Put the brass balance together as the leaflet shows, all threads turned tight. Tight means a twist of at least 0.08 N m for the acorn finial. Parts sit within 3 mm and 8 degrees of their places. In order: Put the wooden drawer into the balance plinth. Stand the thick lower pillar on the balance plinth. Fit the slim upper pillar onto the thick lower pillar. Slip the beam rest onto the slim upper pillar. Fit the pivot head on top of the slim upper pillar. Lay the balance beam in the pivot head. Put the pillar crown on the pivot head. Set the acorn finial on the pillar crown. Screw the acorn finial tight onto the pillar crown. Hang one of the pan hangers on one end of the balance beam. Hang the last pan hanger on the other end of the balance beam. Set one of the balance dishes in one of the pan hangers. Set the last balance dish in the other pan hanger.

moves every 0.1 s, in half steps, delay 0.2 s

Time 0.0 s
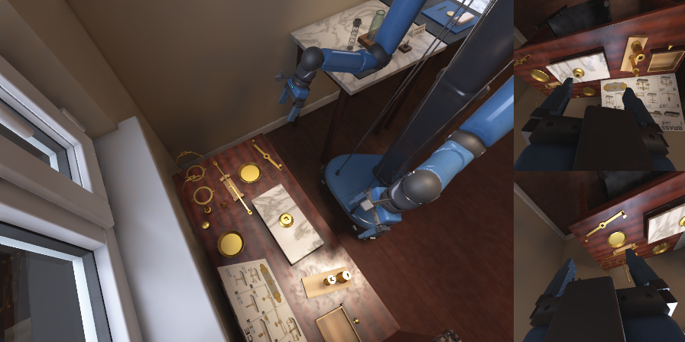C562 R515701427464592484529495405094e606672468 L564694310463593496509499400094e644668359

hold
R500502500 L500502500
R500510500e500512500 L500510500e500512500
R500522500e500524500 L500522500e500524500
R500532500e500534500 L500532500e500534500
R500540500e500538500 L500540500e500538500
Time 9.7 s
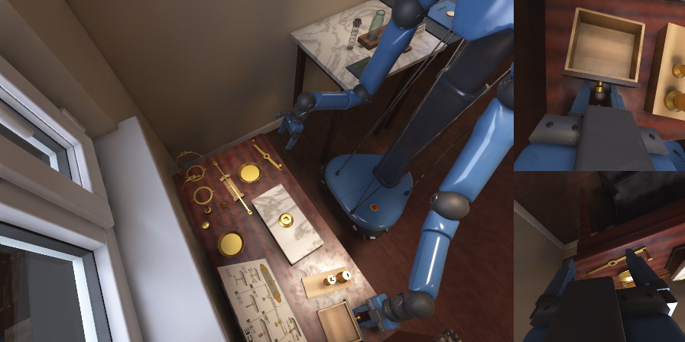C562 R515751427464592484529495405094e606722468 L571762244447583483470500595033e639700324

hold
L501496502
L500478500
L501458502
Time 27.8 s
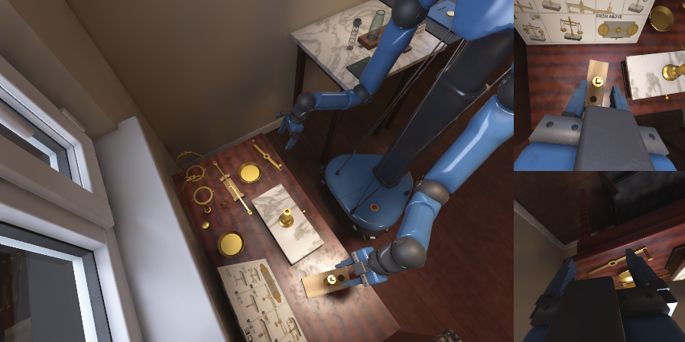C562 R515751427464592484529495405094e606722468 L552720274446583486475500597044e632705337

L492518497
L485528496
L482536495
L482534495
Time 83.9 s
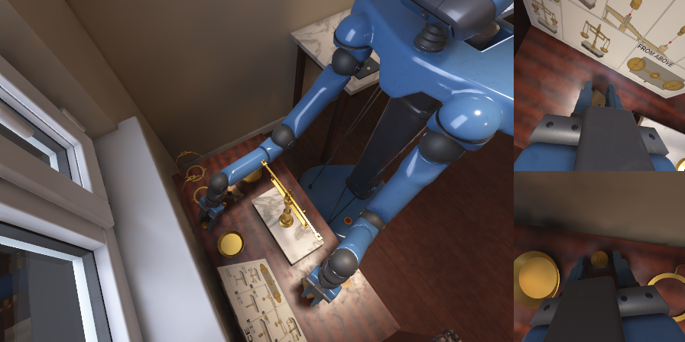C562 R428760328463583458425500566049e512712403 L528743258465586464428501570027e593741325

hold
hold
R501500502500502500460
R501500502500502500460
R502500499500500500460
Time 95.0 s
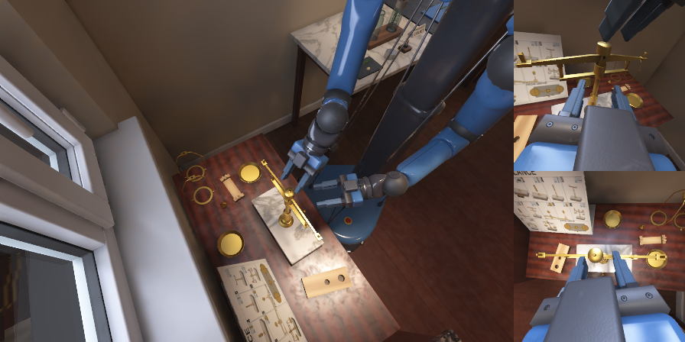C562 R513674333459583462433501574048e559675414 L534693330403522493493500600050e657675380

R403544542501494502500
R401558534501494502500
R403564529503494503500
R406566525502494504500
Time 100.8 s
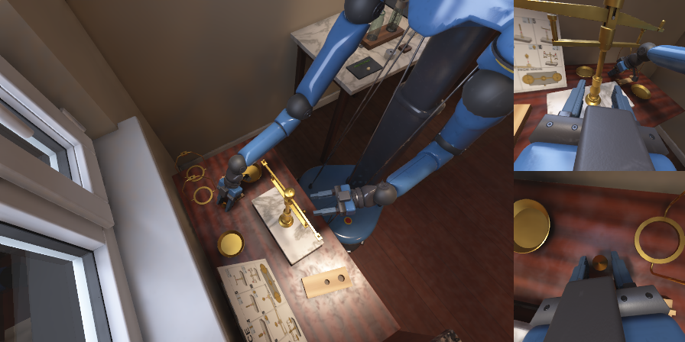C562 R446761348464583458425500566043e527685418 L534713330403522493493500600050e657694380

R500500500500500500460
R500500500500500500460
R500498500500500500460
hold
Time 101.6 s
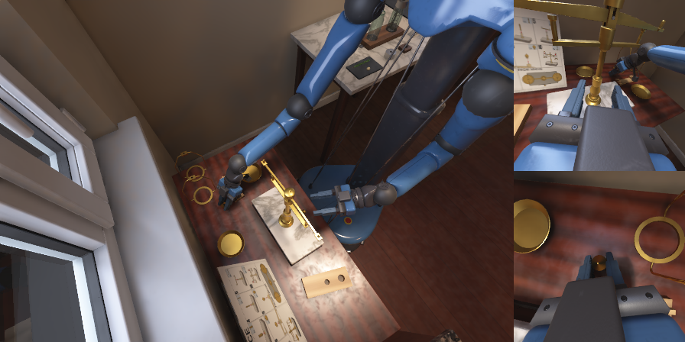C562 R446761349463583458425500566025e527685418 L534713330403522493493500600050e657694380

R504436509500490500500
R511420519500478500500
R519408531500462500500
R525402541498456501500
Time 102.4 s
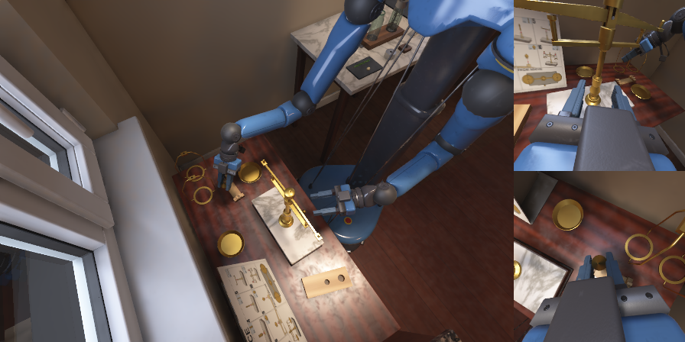C562 R452728359480583447406500535025e533691428 L534713330403522493493500600050e657694380

R521450521502482499500
R512472512500490500500
R504488505
hold
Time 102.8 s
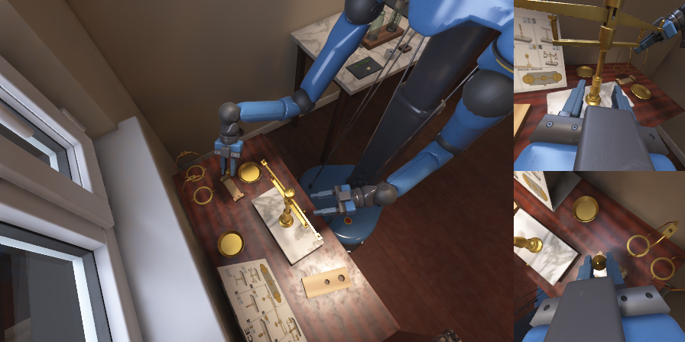C562 R458714365489583445402500520025e532692431 L534713330403522493493500600050e657694380

hold
hold
B497501500
B490505500
B481511500
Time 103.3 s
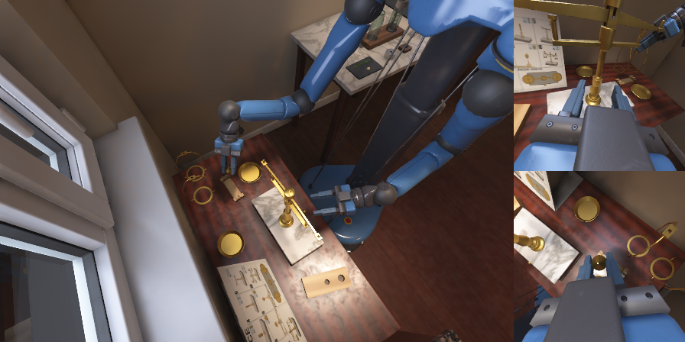C562 R458714365489583445402500519025e532692431 L534713330403522493493500600050e657694380

B471517500
B463522500
B458525500
B455527500
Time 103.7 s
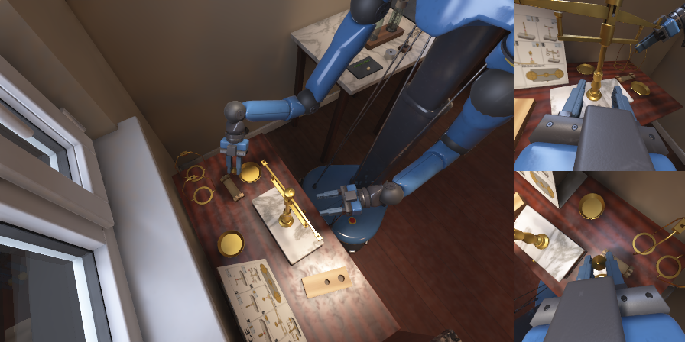C562 R466714365490583445402501519025e541692431 L541713330403522493493500600050e665694380

B454527500
B456526499
B460523499
B466520500
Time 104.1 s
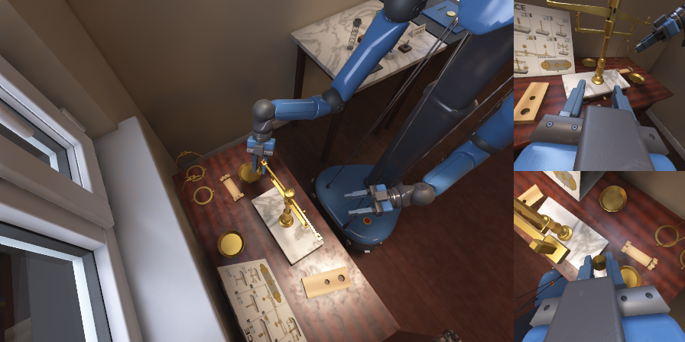C562 R491713365489583445402500520025e564692431 L566713330403521493493500600050e688694379

B473516500
L496502500500500500500 B481511500
B491505500
hold
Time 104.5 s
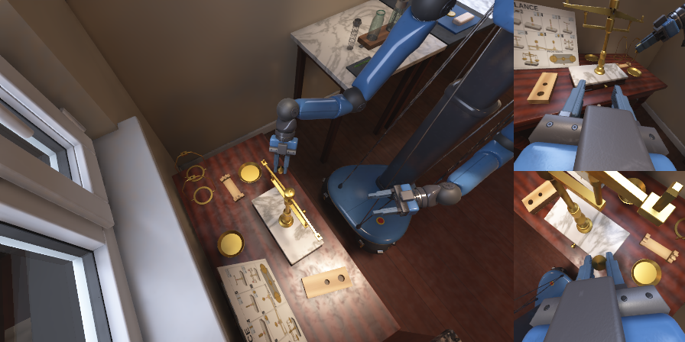C562 R509713365489583445402500520025e582692431 L585713330403521493493500600050e707694379

hold
R498482490500496500500 B499500500
R504452476500490500500
R512420459500482500500
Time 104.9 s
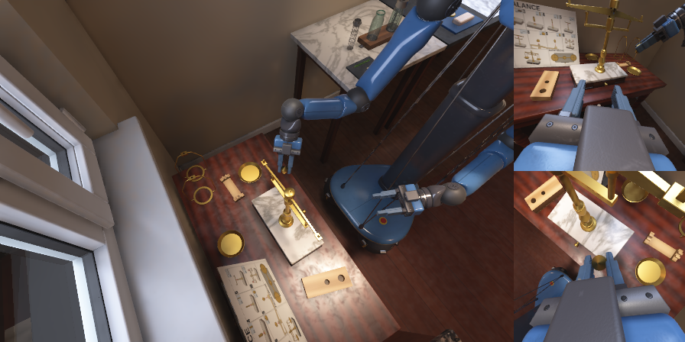C562 R511714365489583445402500520025e585692431 L586713330403521493493500600050e709694379

R515400445500478500500
R509394437500478500500
R502396431500478500500
R499400426500480500500
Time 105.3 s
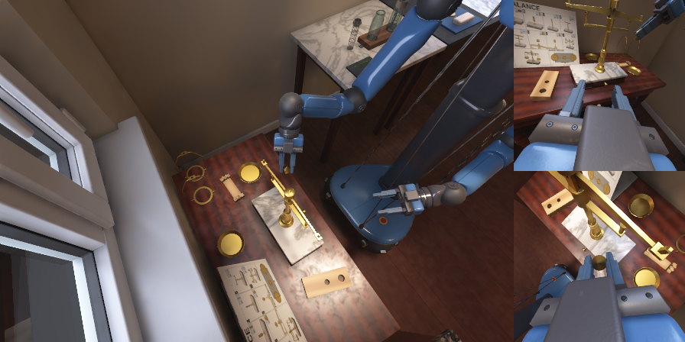C562 R513698356496583444400500508025e577686424 L587713330402521493493500600050e710694379

R498404419500484500500
R497418416500486500500
R496438418498490501500
R495480445498494501500
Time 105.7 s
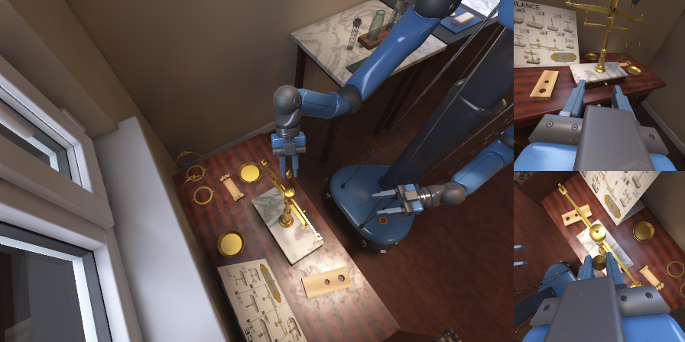C562 R513676340504583445400500493025e566670411 L586713330403521493493500600050e710694379

R496520476
R496524495
hold
hold
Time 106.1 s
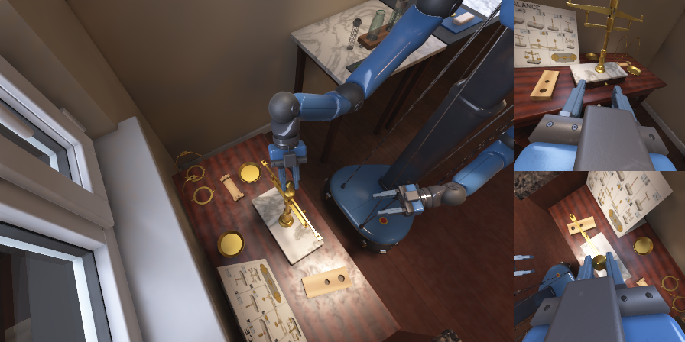C562 R512671327507583445401500487025e563660403 L587713329403521493493500600050e710694379

R503500501
hold
hold
hold
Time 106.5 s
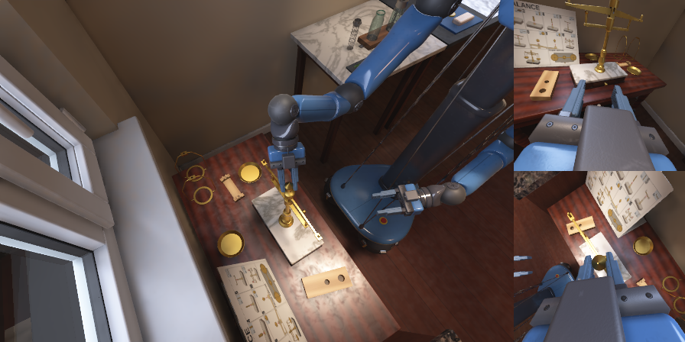C562 R512672327507583444401500487025e564661403 L587713330403521493493500600050e710694379

hold
hold
R500498500
hold
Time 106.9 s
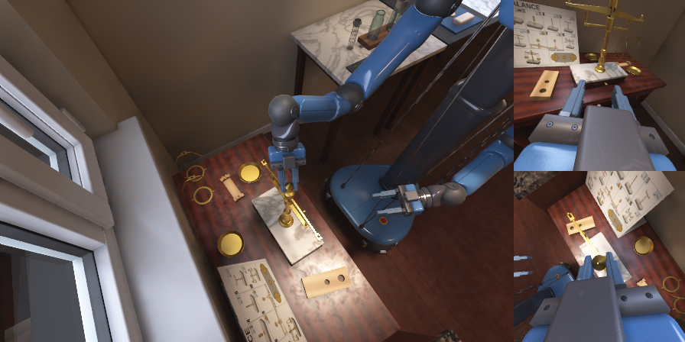C562 R512672327507583445401500488025e564661403 L587713330403521493493500600050e710694379

hold
R504500500
R509500500499500498500
R507506501
R503512501
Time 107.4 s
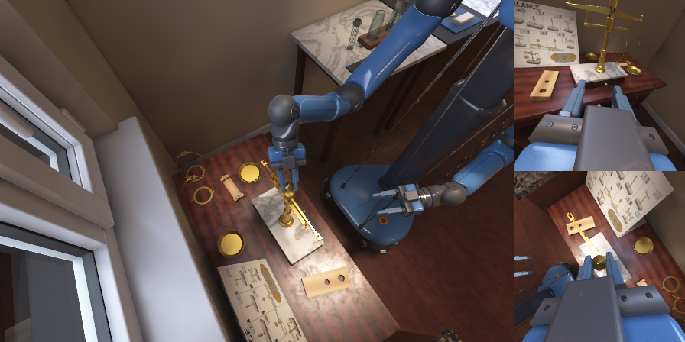C562 R512672327507583445401500488025e564661403 L587713330403521493493500600050e710694379

R502512499
R500508500500502500500
R500504500500514500500
R500502500500528500500
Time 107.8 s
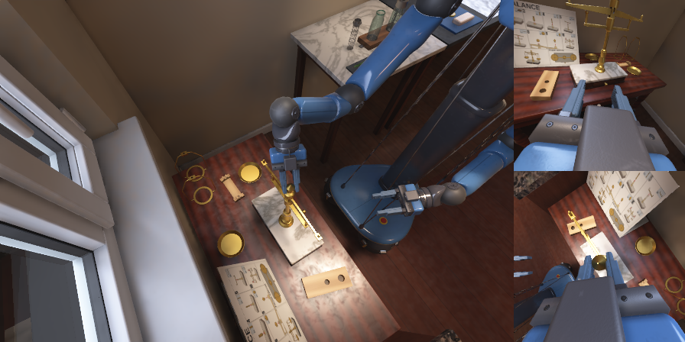C562 R513674327508583444401501487025e564662404 L587713330403521493493500600050e710694379

R500502500501548502500
R498502501501566502500
R497502499500576500500
R498502501499578498500
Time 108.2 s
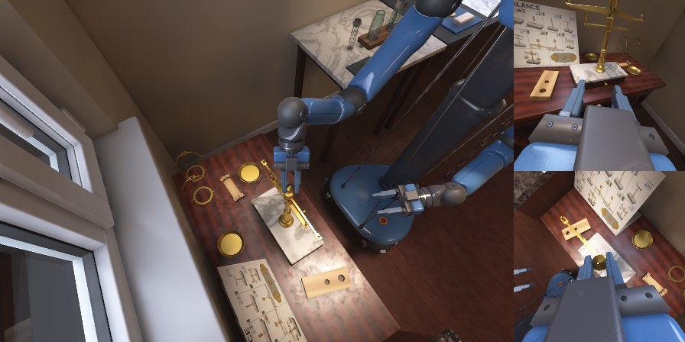C562 R513675327499583444400501503025e568667404 L587713330403521493493500600050e710694379

R498502501499580498500
R498502501502580499500
R499502503502578499500
R499502503500580500500
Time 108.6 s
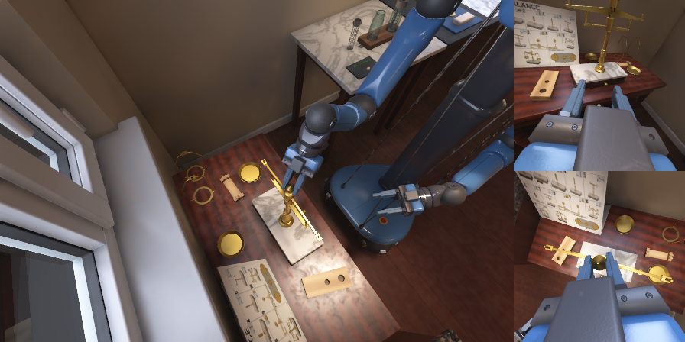C562 R512675328465583456422501563025e578672401 L587713330403521493493500600050e710694379

R499502503500580500500
R501502502502580499500
R502502504501580497500
R502502504499578498500
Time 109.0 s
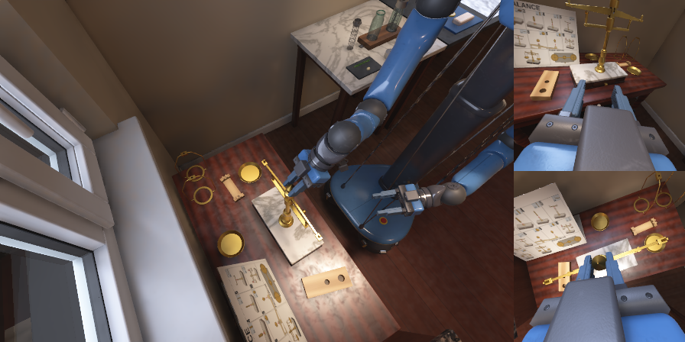C562 R512675328446583484472501596025e583669393 L587713330403521493493500600050e710694379

R502502504500576500500
R503502501500570500500
R503502501499552498500
R502502504501534497500
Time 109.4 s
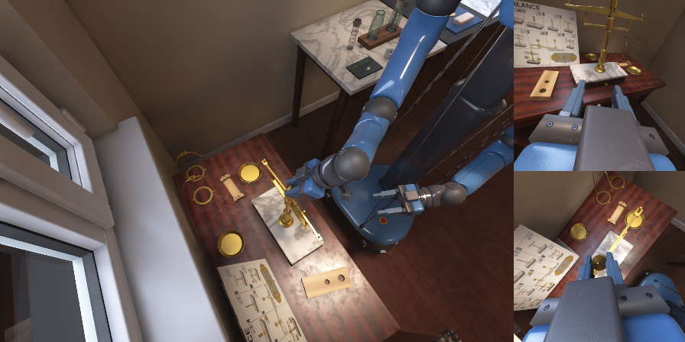C562 R512675329446583517531501595025e582655382 L587713330403521493493500600050e710694379

R502502504501518497500
R501502502
R500502500500500500500
hold
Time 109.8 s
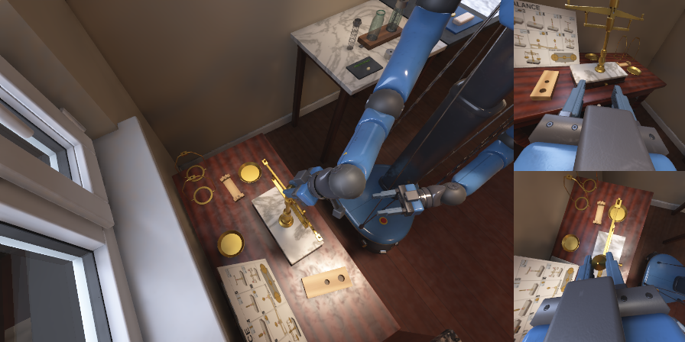C562 R512675329454583532557500582025e580643377 L587713330403521493493500600050e710694379

R500502500500498500513
hold
hold
hold
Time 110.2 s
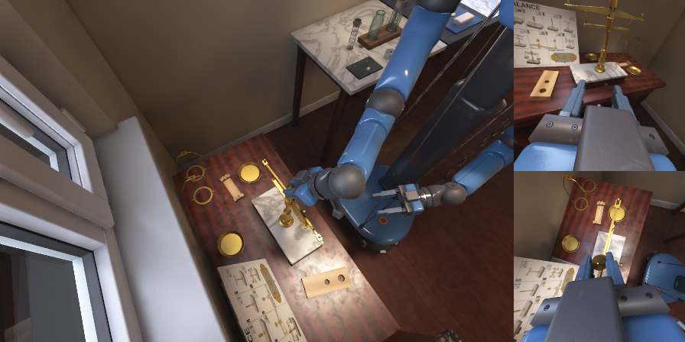C562 R512675329453583532557501582025e580643377 L587713330403521493493500600050e710694379

hold
hold
R500498500501498497500
R500498500504486489500
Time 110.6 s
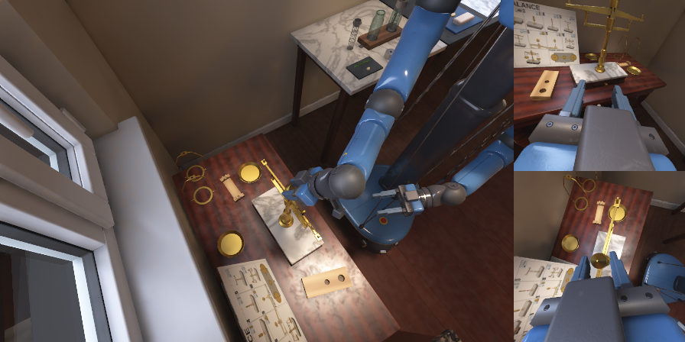C562 R512675329453583532557501582038e580643377 L587713330403521493493500600050e710694379

R500500500508468479500
R500504500512452468500
R500504500514442463500
R500502500512436464500
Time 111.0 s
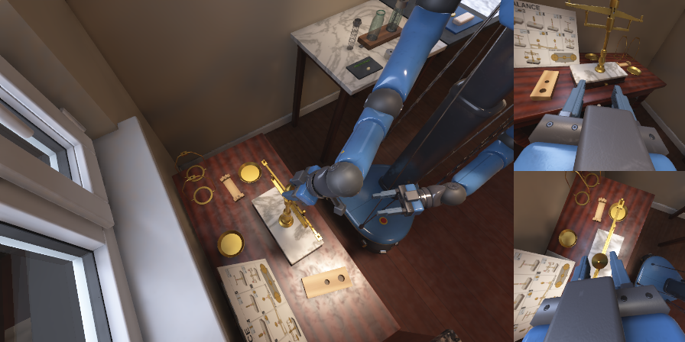C562 R512675329457586529546493589038e579643378 L587713330403521493493500600050e710694379

R502502499510432465500
R503502501508432465500
R501500502505432467500
R502500499501430469500
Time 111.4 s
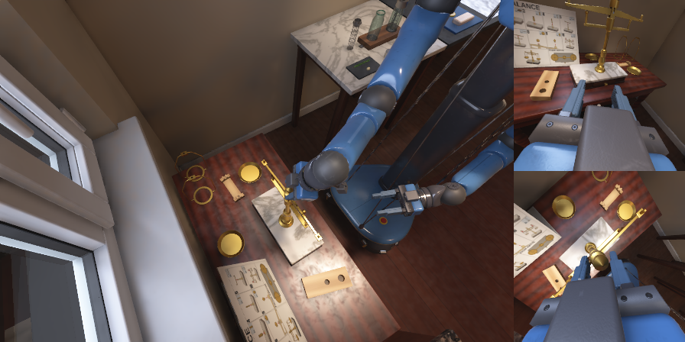C562 R512676329470593520496478597038e575642380 L587713330403521493493500600050e710694379

R502502499499428470500
R502502499497428473500
R500500500494428477500
R502500499493430479500
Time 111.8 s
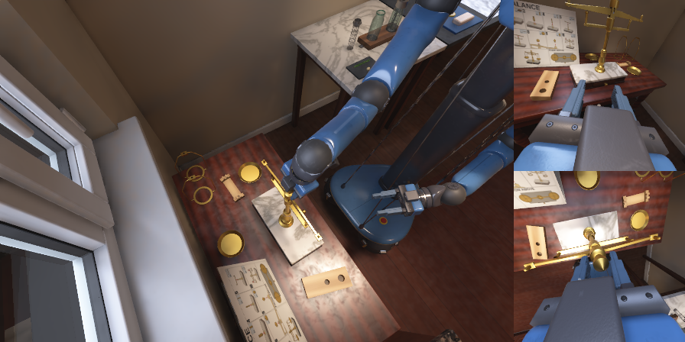C562 R513676329484598511448482584038e570639383 L587713330403521493493500600050e710694379

R502500499493430484500
R500500500496420491500
R501500502499410498500
R502500499500402500500
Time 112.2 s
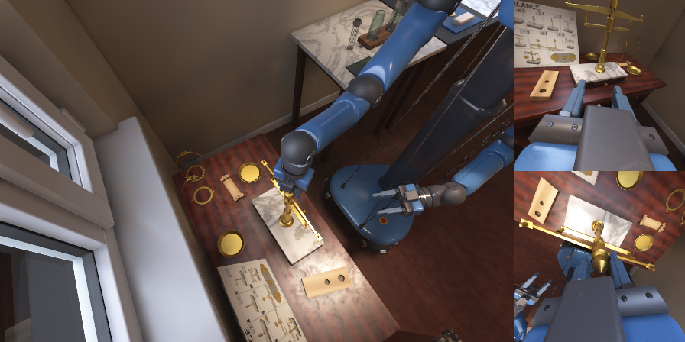C562 R513677328498600501410498544038e566637386 L587713330403521493493500600050e710694379

R502502499500394500500
R500500500500392500500
R498500501500392500500
R498500501500392500500
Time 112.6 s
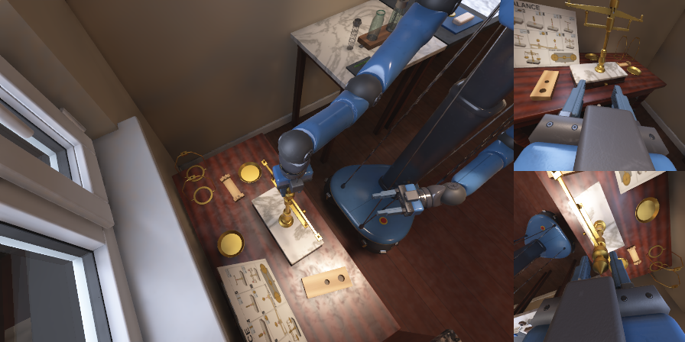C562 R513677328500600500406500465038e565637386 L587713330403521493493500600050e710694379

R501500502498392501500
R502500499498392501500
R500502500500392500500
R500500500500396500500
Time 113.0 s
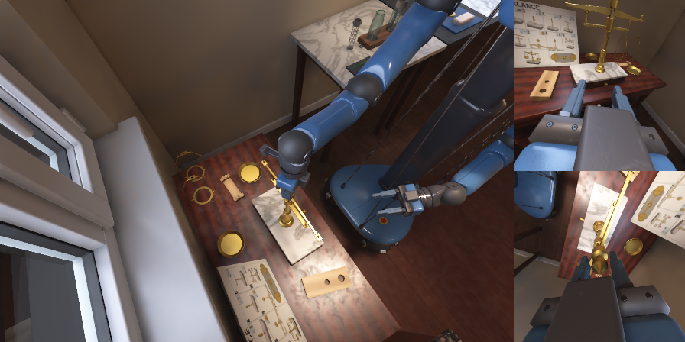C562 R513677329500600500453500412038e565637386 L587713330403521493493500600050e710694379

R500500500500404500500
R500500500500426500500
R500500500500452500500
R501500502500476500500
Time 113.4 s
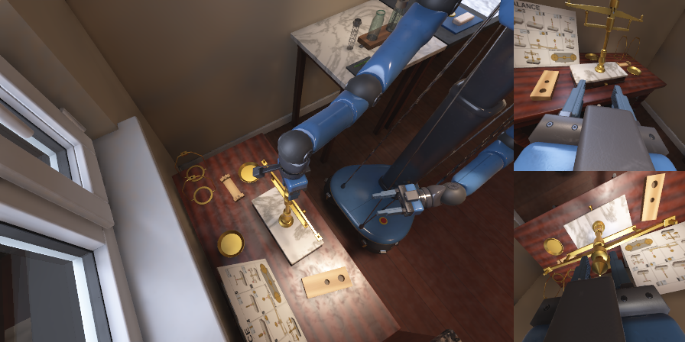C562 R513677329501600500539500408038e565637386 L587713330403521493493500600050e710694379

hold
hold
hold
R500500500500500500482 L500500500500500500482
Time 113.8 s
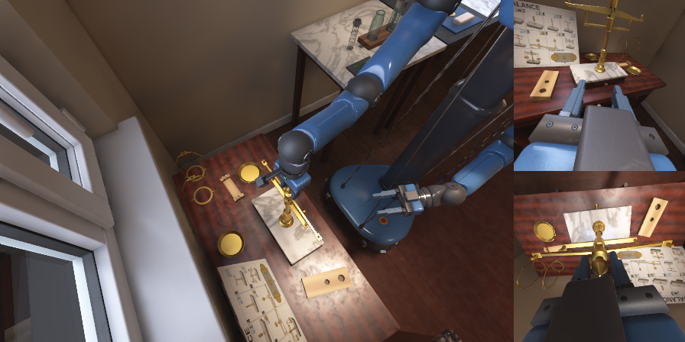C562 R513678329500600500559500419038e565637386 L587713330403521493493500600050e710694379

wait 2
R502498499
hold
R500498500
R500498500498524501494 L496494495499502498500
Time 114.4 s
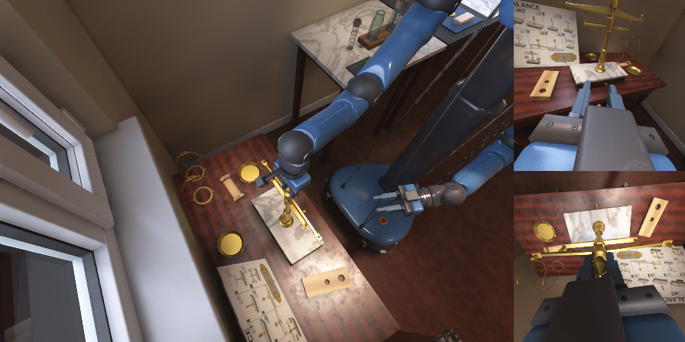C562 R513678329501600500559500419026e565637386 L587713330403521493493500600032e710694379

R500498500498570501500 L484488485499504492500
R500498500500600500500 L467480471498510486500
R500498500500608500500 L451470454496514477500
R500498500500610500500 L439462442495518469500
